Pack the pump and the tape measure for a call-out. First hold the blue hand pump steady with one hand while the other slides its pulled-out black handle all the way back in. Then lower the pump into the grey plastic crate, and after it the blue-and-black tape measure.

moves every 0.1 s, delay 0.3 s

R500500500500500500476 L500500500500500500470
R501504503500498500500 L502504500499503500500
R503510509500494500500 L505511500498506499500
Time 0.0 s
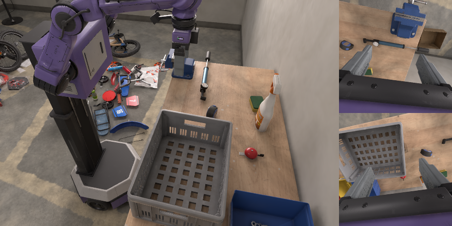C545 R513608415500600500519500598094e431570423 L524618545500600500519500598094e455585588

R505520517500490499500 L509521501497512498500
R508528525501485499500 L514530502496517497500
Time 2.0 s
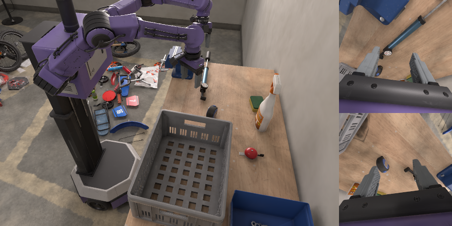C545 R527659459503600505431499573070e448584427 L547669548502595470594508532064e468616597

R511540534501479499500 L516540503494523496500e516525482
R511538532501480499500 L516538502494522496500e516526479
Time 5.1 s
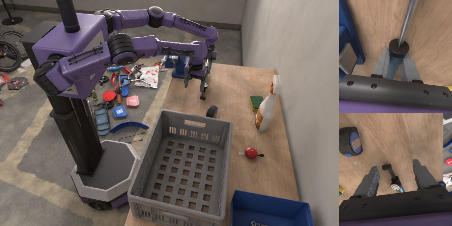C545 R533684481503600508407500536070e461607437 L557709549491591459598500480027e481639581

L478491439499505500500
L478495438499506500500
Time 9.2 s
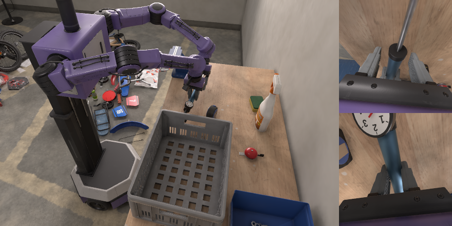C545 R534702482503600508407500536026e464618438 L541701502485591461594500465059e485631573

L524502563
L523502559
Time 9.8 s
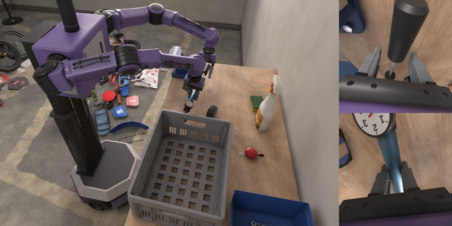C545 R534702482503600508407500536026e464618438 L552701530485591460594500465059e483634579

hold
L500499500500500500460
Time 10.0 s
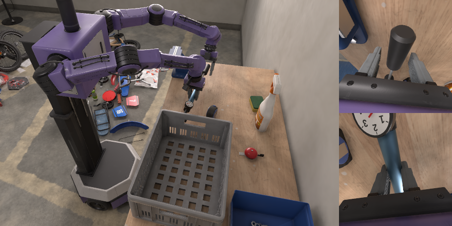C545 R534702482503600508407500536026e464618438 L554702536485590460594500465059e483634579

L500499499500500500460
L500500499500500500460
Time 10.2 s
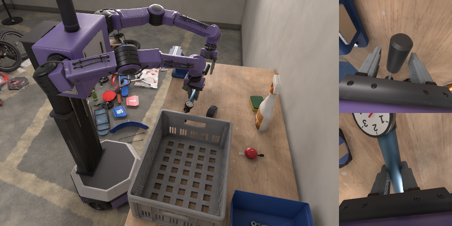C545 R534702482503600508407500536026e464618438 L555702538485591460594500465059e483635579

L500500500500500500490
L499500498500500500490
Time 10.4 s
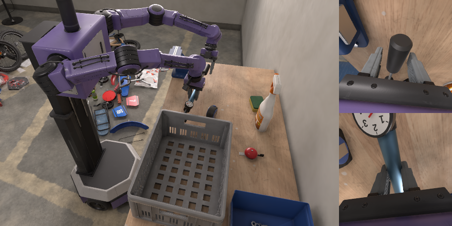C545 R534702482503600508407500536026e464618438 L555702538485591460594500465038e483635578

L495499489500500500490
L491499478
L487499467
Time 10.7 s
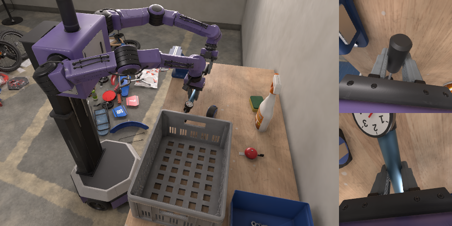C545 R534702482503600508407500536026e464618438 L555702538485591460594500465032e483635578

L484499461e501498500
L483500458e502499498
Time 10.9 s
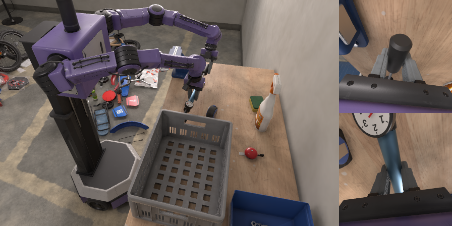C545 R534702482503600508407500536026e464618438 L555702537485591460594500465032e483635578

L483500458e501499497
L485499464e502498496
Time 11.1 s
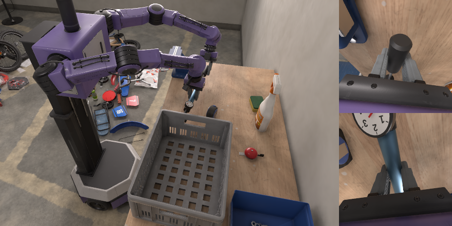C545 R534702482503600508407500536026e464618438 L553702533485591461594500465032e483634579

L488499471
L491499478
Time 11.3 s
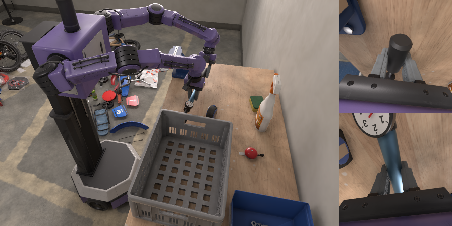C545 R534702482503600508407500536026e464618438 L551702526485591461594500465032e483633579

L493500484
L495500489
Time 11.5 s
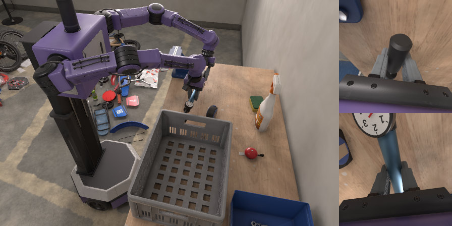C545 R534702482503600508407500536026e464618438 L548702520485591461594500465032e483633578

hold
hold
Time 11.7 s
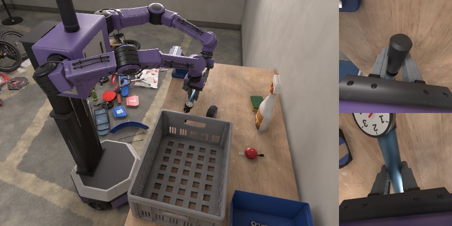C545 R534702482503600508407500536026e464618438 L547702516485591461594500465032e483633578

hold
L498499498500501500526
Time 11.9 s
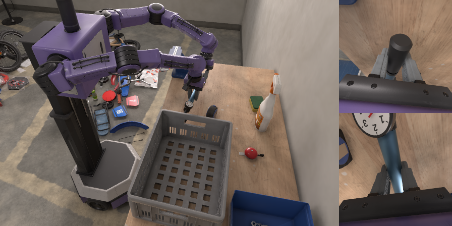C545 R534702482503600508407500536026e464618438 L546702514485591461594500465032e483633577

hold
hold
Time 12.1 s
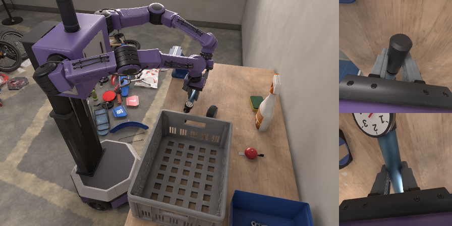C545 R534702482503600508407500536026e464618438 L546702514485591461594500465032e483632577

L500500501
L501499502
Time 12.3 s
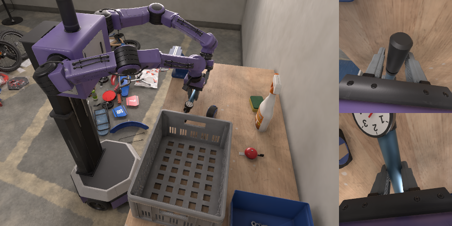C545 R534702482503600508407500536026e464618438 L546702513485591460593500464057e483632577

L503495508
L506489516
L510480527
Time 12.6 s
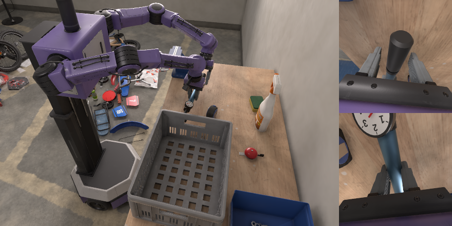C545 R534702482503600508407500536026e464618438 L546702514485591461593500464058e483632577

R500497500 L514474536
R499486499500501500500 L517469542
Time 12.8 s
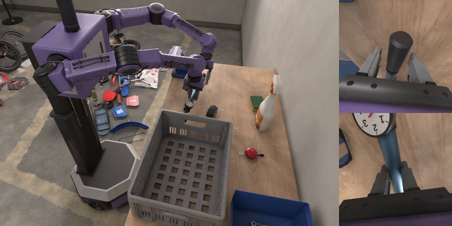C545 R534702482503600508407500536026e464618438 L546701514485591461593500464058e483632577

R499472497500502500500 L518467546
R499454495500504500500 L517467545
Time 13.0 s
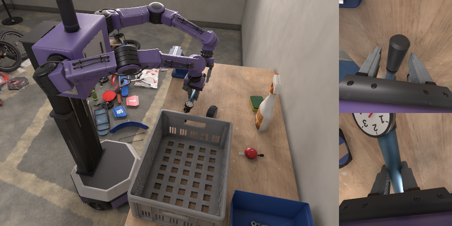C545 R534702482503600508407500536026e464618438 L547699517485591461593500464058e483631578

R499439493500505500500 L515469542e499494501
R498431490500506500500 L512475534e501496498
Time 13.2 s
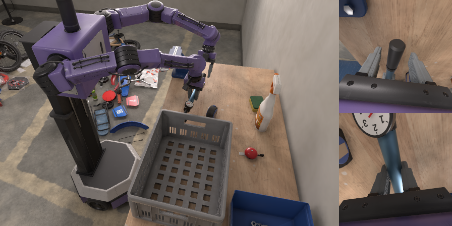C545 R534701482503600508407500536026e464618438 L550694524485591461593500464058e482630579

R497429483500507500500 L510481526e500498497
R495435472501507500500 L506489515e501500497
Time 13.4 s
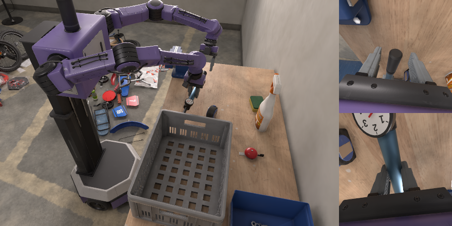C545 R534695482503600508407500537026e463614437 L553689531485591460593500464058e482628580

R493442459501508500500 L503494507
R491457446501508500500
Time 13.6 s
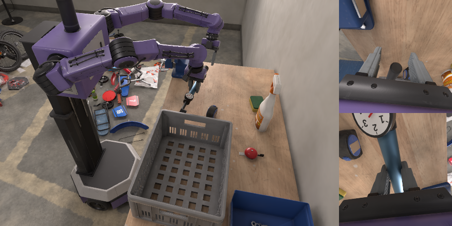C545 R534685480504600507408500540026e461608436 L555685538485591460593500464058e482627580

R490470436500508501500
R489484430500507501500
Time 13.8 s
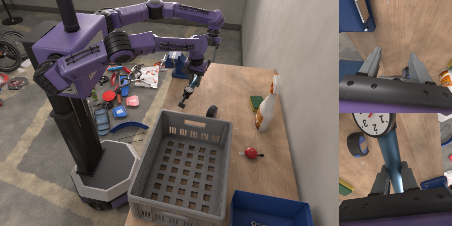C545 R533674477504600507410501544026e459601433 L556682541485591460593500464058e482627580

R488493427500507501500e480482457
R488498426500507500500
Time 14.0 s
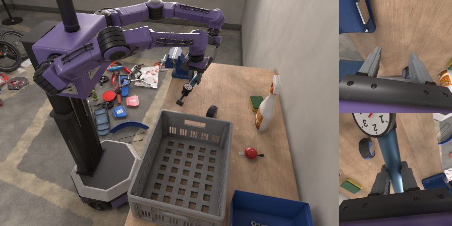C545 R532666470505600508412500548026e456595428 L556682542485591460593500464058e482627579

R488500425500507500500
R488500425499507500500
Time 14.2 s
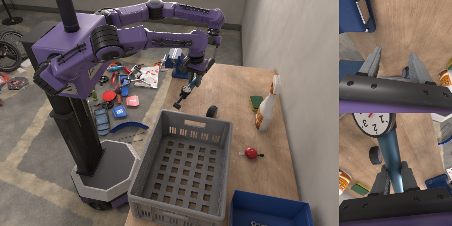C545 R531663459505600508414500551026e453592421 L556682541485591461593500464058e482627579

R487501425499506501500
R488501426500506501500
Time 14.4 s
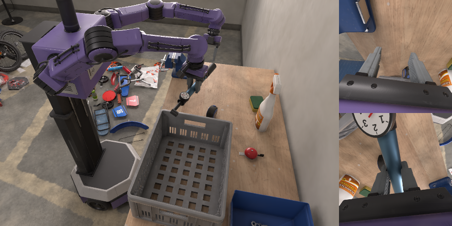C545 R529662448505600508416500554026e450589414 L556682541485591461593500464058e482627579

R488501426500506500500
R488501426500507500500
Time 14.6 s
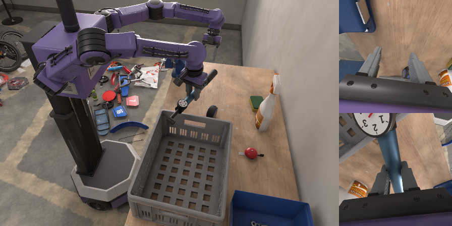C545 R527662436506600507418500557026e446588407 L556682542485591461593500464058e482627579

R488501426500507500500
R488501426500507500500
